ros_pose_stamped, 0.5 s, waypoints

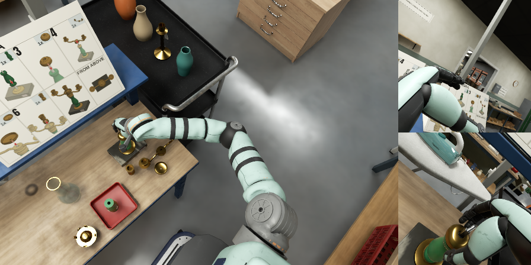R 575 -237 1010, 2 12 -99, 98 -18 0, 47, tips 13 9 105, 20 69 106, 6 68 105. L 432 229 1434, -3 -100 -6, -96 4 -27, 81, tips 13 10 103, 18 -89 104, 3 -89 105. Base. Camera 188 -22 1952, 17 -39 -91, -80 -59 11
right_pose: {position: {x: 0.5752, y: -0.2366, z: 1.0103}, orientation: {x: -0.767, y: -0.638, z: -0.048, w: 0.040}}
right_gripper: {position: 0.0466}
right_thumb: {thumb_x: 0.0131, thumb_y: 0.0093, thumb_z: 0.1048}
right_index: {index_x: 0.0204, index_y: 0.0688, index_z: 0.1056}
right_middle: {middle_x: 0.0056, middle_y: 0.0684, middle_z: 0.1055}
left_pose: {position: {x: 0.4322, y: 0.2286, z: 1.4341}, orientation: {x: 0.432, y: -0.587, z: 0.540, w: 0.420}}
left_gripper: {position: 0.0806}
left_thumb: {thumb_x: 0.0127, thumb_y: 0.0103, thumb_z: 0.1033}
left_index: {index_x: 0.0178, index_y: -0.0890, index_z: 0.1043}
left_middle: {middle_x: 0.0034, middle_y: -0.0895, middle_z: 0.1053}
base: {forward: 0.0000, left: 0.0000, turn_left: 0.000}

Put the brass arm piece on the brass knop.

right_pose: {position: {x: 0.5754, y: -0.2389, z: 1.0268}, orientation: {x: -0.767, y: -0.638, z: -0.048, w: 0.040}}
right_gripper: {position: 0.0515}
right_thumb: {thumb_x: 0.0131, thumb_y: 0.0072, thumb_z: 0.1047}
right_index: {index_x: 0.0204, index_y: 0.0716, index_z: 0.1055}
right_middle: {middle_x: 0.0056, middle_y: 0.0712, middle_z: 0.1054}
left_pose: {position: {x: 0.4323, y: 0.2287, z: 1.4340}, orientation: {x: 0.433, y: -0.587, z: 0.540, w: 0.420}}
base: {forward: -0.0001, left: -0.0001, turn_left: 0.000}
